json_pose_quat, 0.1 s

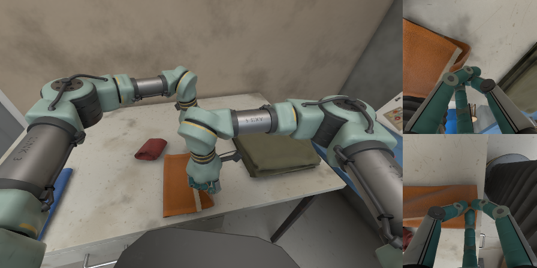R 383 22 888, 3 -7 -100, -98 20 -4, 4, tips 0 -13 148, 13 4 148, -3 2 139. L 591 76 884, -1 -17 -98, 96 -28 4, 15, tips 0 -12 140, 3 14 142, 18 -11 136. Base. Head 6 42. Camera 110 9 1350, 74 8 -67, 10 -99 0
{"right": {"position": [0.383, 0.022, 0.888], "rotation": [0.011, 0.631, -0.775, 0.037], "gripper": 0.004, "thumb": [0.000, -0.013, 0.148], "index": [0.013, 0.004, 0.148], "middle": [-0.003, 0.002, 0.139]}, "left": {"position": [0.591, 0.076, 0.884], "rotation": [0.067, 0.798, 0.597, -0.055], "gripper": 0.015, "thumb": [0.000, -0.012, 0.140], "index": [0.003, 0.014, 0.142], "middle": [0.018, -0.011, 0.136]}, "base": [0.000, 0.000, 0.000], "head": [0.104, 0.733]}

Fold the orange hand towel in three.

{"right": {"position": [0.376, 0.039, 0.883], "rotation": [0.017, 0.627, -0.776, 0.060], "gripper": 0.002, "thumb": [0.000, -0.010, 0.146], "index": [0.009, 0.005, 0.147], "middle": [0.007, -0.004, 0.132]}, "left": {"position": [0.586, 0.092, 0.880], "rotation": [0.090, 0.797, 0.595, -0.059], "gripper": 0.041, "thumb": [0.000, -0.024, 0.129], "index": [-0.027, 0.016, 0.118], "middle": [0.025, 0.014, 0.119]}}
